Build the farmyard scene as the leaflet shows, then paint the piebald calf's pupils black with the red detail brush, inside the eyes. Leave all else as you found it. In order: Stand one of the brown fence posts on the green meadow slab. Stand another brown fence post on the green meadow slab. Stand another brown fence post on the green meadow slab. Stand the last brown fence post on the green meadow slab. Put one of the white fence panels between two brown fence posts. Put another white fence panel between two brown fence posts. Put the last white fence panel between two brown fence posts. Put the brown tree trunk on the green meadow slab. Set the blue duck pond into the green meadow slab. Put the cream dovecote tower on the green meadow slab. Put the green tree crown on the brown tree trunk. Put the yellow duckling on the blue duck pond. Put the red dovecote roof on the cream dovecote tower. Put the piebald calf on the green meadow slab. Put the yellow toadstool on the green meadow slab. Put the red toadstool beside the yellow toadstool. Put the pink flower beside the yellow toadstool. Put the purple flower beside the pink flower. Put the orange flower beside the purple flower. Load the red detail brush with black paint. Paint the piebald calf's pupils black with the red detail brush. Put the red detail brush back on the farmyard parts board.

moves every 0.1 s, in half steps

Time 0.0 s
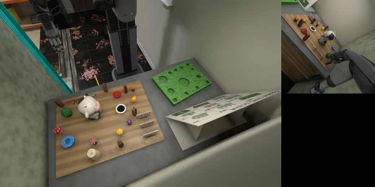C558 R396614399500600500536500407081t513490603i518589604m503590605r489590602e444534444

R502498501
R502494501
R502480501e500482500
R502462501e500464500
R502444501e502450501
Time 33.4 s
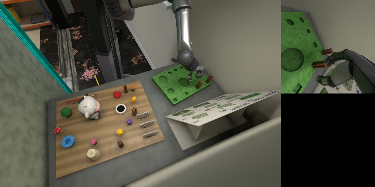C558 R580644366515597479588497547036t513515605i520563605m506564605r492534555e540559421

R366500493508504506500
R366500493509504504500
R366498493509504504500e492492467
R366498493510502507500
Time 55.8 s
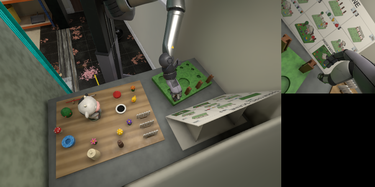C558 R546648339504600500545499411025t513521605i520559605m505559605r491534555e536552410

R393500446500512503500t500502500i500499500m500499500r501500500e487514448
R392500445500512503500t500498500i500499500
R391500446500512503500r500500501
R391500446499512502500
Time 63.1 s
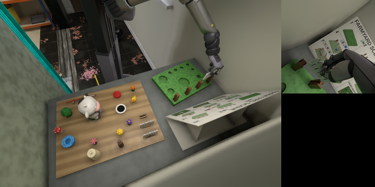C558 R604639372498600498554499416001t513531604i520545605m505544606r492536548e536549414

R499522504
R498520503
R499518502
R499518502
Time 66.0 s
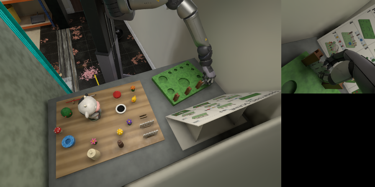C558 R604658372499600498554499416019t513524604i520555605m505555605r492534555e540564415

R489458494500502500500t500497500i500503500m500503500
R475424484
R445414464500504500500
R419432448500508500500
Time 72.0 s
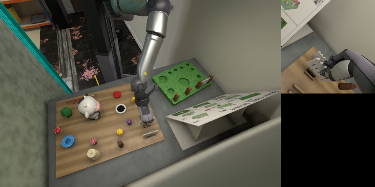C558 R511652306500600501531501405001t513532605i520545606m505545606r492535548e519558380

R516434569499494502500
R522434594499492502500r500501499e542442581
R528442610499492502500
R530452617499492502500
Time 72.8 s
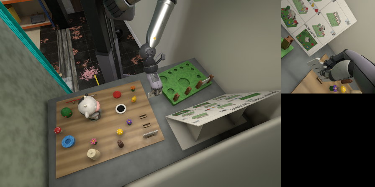C558 R522636338499600499538499408001t513532605i520545606m505545606r492536547e531541412

R587496594500492503500
R600498577500492503500
R613498556500492500500
R620498539500492500500
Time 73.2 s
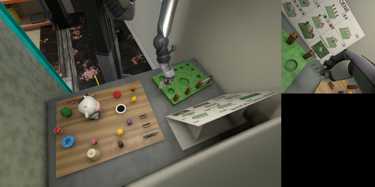C558 R538635353498600499542500409001t513532605i520545606m505545606r492536547e533539427

R624498527500492500500
R626498521500492500500
R627498520500492500500
R629498521500492500500
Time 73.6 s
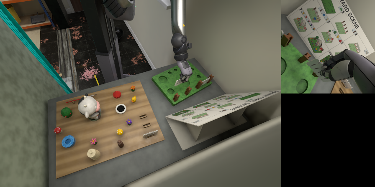C558 R559636358497600499547500412001t512532605i520545606m505545606r492536547e531536424

R623502519498492499500
R611512518498492499500
R582518514
R546512509
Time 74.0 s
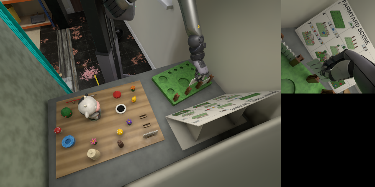C558 R582638361497600498551500414001t513532605i520545606m505545606r492536547e532540416

R516504505
hold
hold
hold
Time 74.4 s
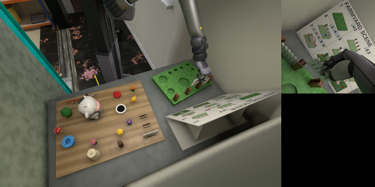C558 R584638361497600498551500414001t513532605i520545606m505545606r492536547e532541415

R500508503
R499516504500498500500
R499520504
R499520502
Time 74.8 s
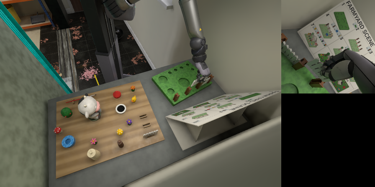C558 R584641361497600498552500415001t512532605i520545606m505545606r492536547e533543415

R499518502
R499520502
R499528502
R498538503
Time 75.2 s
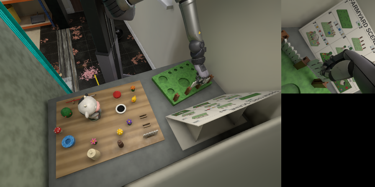C558 R584645361497600498552500415001t513532605i520545606m505545606r492536547e535546416

R498546503
R499550502498500499500
R499546502
R499538502
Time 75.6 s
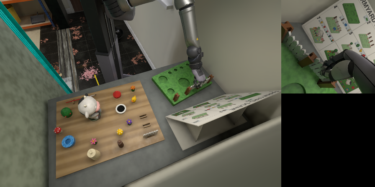C558 R584653361497600498552500415001t513532605i520545606m505545606r492536547e539554419

R498528503
R498518503
R499508502
R499502502
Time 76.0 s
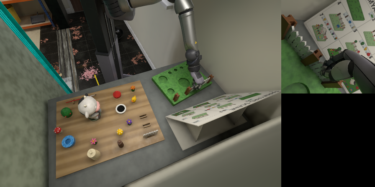C558 R584658361498600498552499415001t512532605i520545606m505545606r492536547e540559420

hold
hold
Rt501507498i499496499m500496499
Rt500501500i500499500m500499500
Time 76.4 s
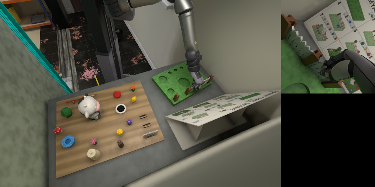C558 R584658361498600498552499415001t512532605i520545606m505545606r492536547e540559420

Rt500498500i500501500m500501500
Rt500497500i500503500m500503500
Rt500497500i500505500m500504500
Rt500493499i500509499m500508499r500499502
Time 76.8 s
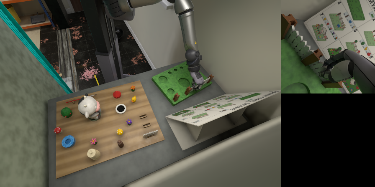C558 R584658361498600498552499415007t512528605i520548606m505548606r492536547e540559420

Rt500495499m500507499r500499504
Rt500497500r500499505
Rr500499505
Rr500499504
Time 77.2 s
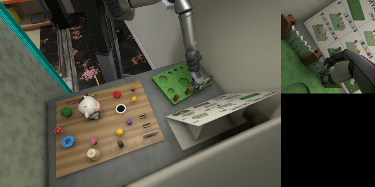C558 R584658361498600498552499415019t512523605i520556605m505555605r492534553e540559420

Rr500499503
hold
hold
R483458500t500498500i500502500m501503500
R462422497500502500500
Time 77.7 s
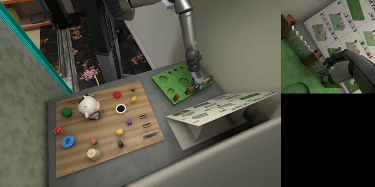C558 R584657361497600498552499415020t512523605i520556605m505556605r492533555e540557420

R427412491500504500500
R395432484501508498500e479440535
R375460474500508500500e491474538
R369478465501510498500e501498528
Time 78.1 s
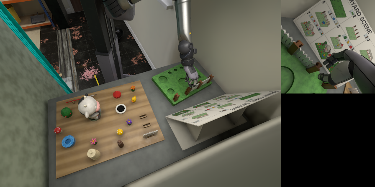C558 R571645359498600498550499413024t512522605i520558605m506558605r492533555e536546425

R369490458500510500500e506514509
R367496454500510500500e507518488
R368498449500508500500e507522470
R372498445501508498500e504522448
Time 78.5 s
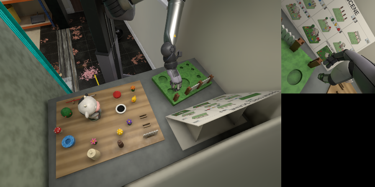C558 R548643351499600498545499411024t512521605i520558605m506558605r492533555e537549424

R382498430501508498500e498520426
R393498416500508500500e487518403
R412502397500508500500e477516391
R429506385500508500500e467516386
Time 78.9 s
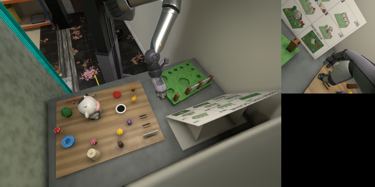C558 R526643336499600499540500408024t512521605i520558605m506558605r492533555e536552409

R449510375500510500500e457524383
R462514370500510500500e451530389
R473518368500508500500e443536393
R479522367500508500500e438546399
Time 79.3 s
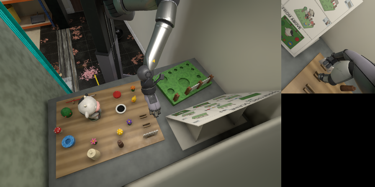C558 R519646313499600501535501406024t512521605i520558605m506558605r492533555e527556389

R482532377498508499500
R486542395498508499500
R493534432
R498516466
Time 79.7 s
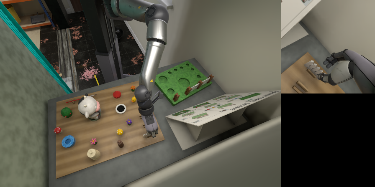C558 R515653294500600501531501405024t512521605i520558605m506558605r492533555e517566376

hold
hold
hold
R500500503
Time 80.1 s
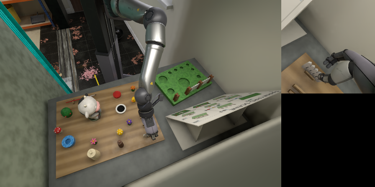C558 R516653293500600500531500405024t512521605i520558605m506558605r492533555e516567375

R500512503
R500536503498498499500
R500548503
R499542502
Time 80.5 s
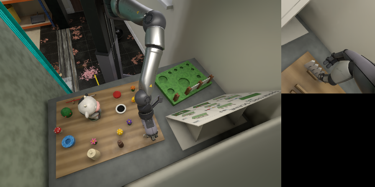C558 R516657293500600500532500405024t512521605i520558605m506558605r492533555e516571374

R499526502
R500512503
hold
hold
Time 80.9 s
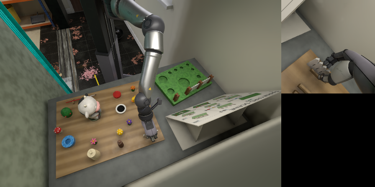C558 R516662293500600500532500405024t512521605i520558605m506558605r492533555e515574373

Rt500507500i500495500m500495500
hold
Rt500507500i500495500m500495500
Rt500506500i500495500m500495500
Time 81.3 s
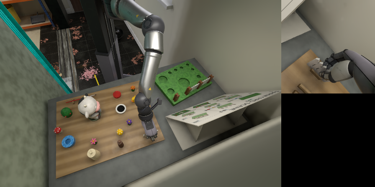C558 R516662293500600500532500405011t512529605i520552605m506552605r492533555e515574373

Rt500506500i500495500m500495500
Rt500506500i500495500m500495500
Rt500506500i500495500m500495500
Rt500503499i500499500m500498500
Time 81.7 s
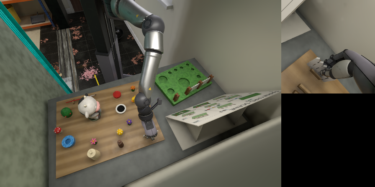C558 R516662293500600500532500405003t512532606i521548606m506548606r492533555e515574373

Rt501508497i499498499m499498498
Rt502513495i498495498m499496497r500500498
Rt502515494i498493497m499494496
Rr500500497
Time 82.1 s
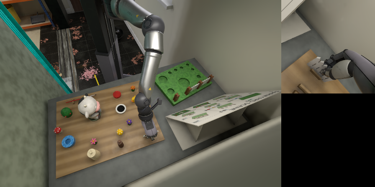C558 R516662293500600500532500405001t512534605i520548605m505548605r492534553e515574373

R498492503m500493497
R499484502r500500498
R500466503r500500498
R500444503
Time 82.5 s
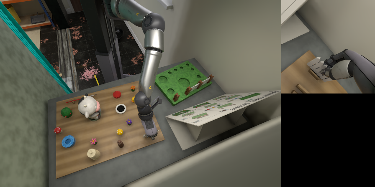C558 R516659293500600500532500405001t512534605i520548605m506548605r492534551e515572373

R500442503t501513495r500500498
R499460502
hold
Rr500501499
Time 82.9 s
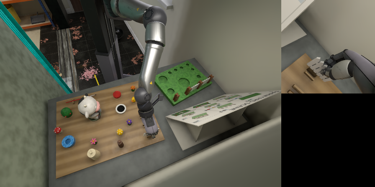C558 R516653293500600500532500405001t512534605i520548605m506548605r492534549e516567375

hold
hold
R517464525498498499500r500501499
R535432546497496500500
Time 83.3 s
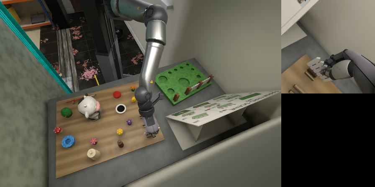C558 R517650295501600499532499405001t512534605i520548605m506548605r492535548e517565375

R556416569496494499500e550428570
R568422586496492499500
R576440596497490498500r499501499
R581456602497490498500
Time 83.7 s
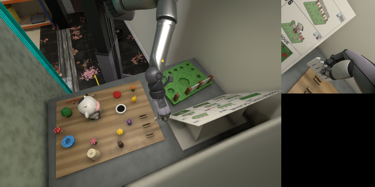C558 R530638309502600497537496407001t512534605i520548605m506548605r491536547e526553389

R583474606497490498500
R586488609497490500500e542482601
R588496610497490500500e539494601
R586498609496490499500e533498604
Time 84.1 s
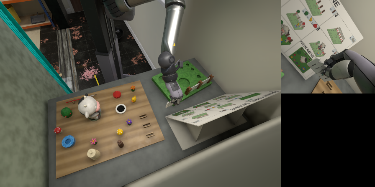C558 R543635325502600495542494409001t512534605i520548605m506548605r491536547e534549407

R586500609497492498500e525498601
R585502608497492498500e517500598
R581510602497492498500e513510590
R572518591498492499500e511518576
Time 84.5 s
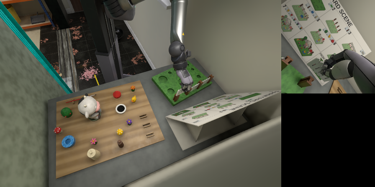C558 R558636343504600492546492412001t512534605i520548605m506548605r491536547e538549424

R548518560500494500500e507516548
R522510531500496500500e503510522
Re501504506
hold
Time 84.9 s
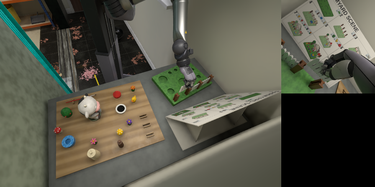C558 R564639351504600492549491413001t512534605i520548605m506548605r491536547e539551431

hold
hold
R499506502
R498514499
R498520499
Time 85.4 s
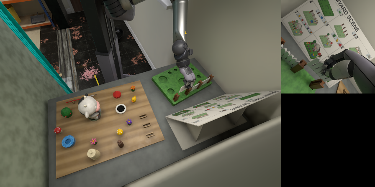C558 R564640351504600492549491413001t512534605i520548605m506548605r491536547e539552430

R499518502
R500518503
R500518503
R499528502
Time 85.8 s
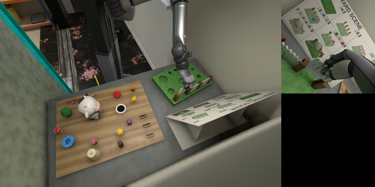C558 R565644350504600492549491413001t512534605i520548605m506548605r491536547e540556430

R499538502
R498548503
R498550503
R498546503
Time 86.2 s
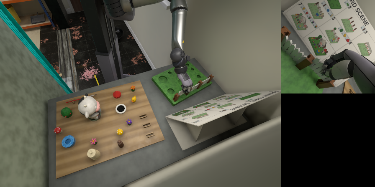C558 R564651350504600492549491413001t512534605i520548605m506548605r491536547e542563430

R499538502
R499528502
R499518502
R499510502
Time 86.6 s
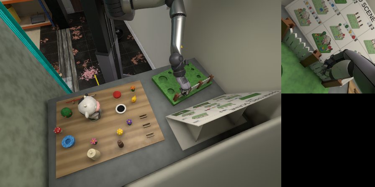C558 R564657350504600492549491413001t512534605i520548605m506548605r491536547e543569430

hold
R499500502500502500500
hold
hold
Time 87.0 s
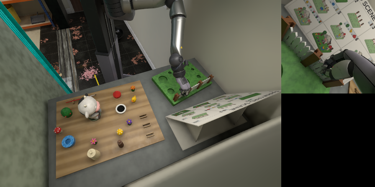C558 R564658350504600492548491413001t512534605i520548605m506548605r491536547e543569430

hold
Rt501506498i500497499m499496499
Rt501500500i500499500m500499500
Rt500499500i500502500m500502500
Rt500498500i500503500m500503500
Rt500497500i500504500m500504500
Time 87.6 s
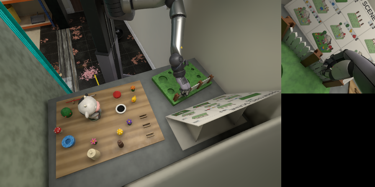C558 R565658350504600492548491413005t512532605i520550605m506550605r491536547e543569430

Rt500491500i500507500m500507500r500499502
Ri500504500m500504500r500499504
Rr501499504
Rr501499505
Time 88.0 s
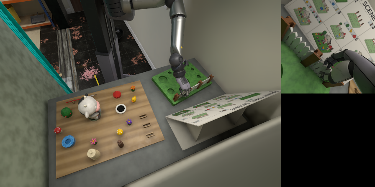C558 R565658350504600492548491413018t512524605i520555605m506555606r491535550e543569430

Rr500499504
Rr500499504
hold
hold
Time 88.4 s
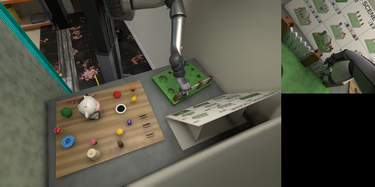C558 R565658350504600492548491413019t512523605i520555605m506555606r492534555e543569430

R488456493t500493500i500507500m500507500e496464499
R472418481500504500500t500491500i500510500m500509500e490432487
R444408458503508500500i500508500e485420469
R419426438503512500500
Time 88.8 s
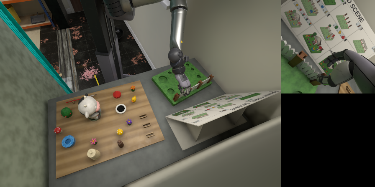C558 R559646346504600493546492411036t512515605i520564605m506564606r492534555e541561428

R401456422504514501500
R394478414503514502500
R391490412503514502500e483498412
R390494413502514501500e480508410
